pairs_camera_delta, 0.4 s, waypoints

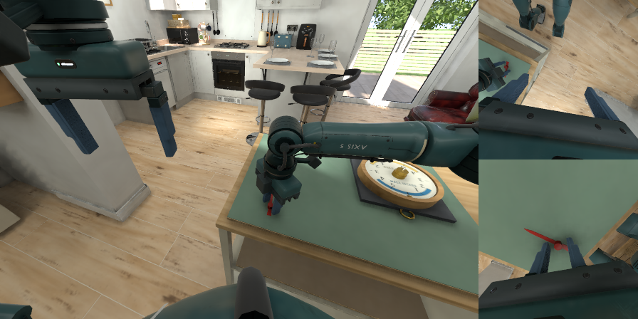R 85 117 457, -1 77 63, 44 57 -69, 33. L -157 -20 244, 0 77 63, -100 -3 4, 110. Base. Camera 409, 0 -77 -63

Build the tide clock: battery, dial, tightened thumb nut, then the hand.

R: position x=+0 y=+0 z=+0 rotation rx=+0.5 ry=-0.2 rz=-0.1 grip=-33 | L: position x=+0 y=+0 z=+0 | base forward=+0 left=+0 turn_left=+0.0
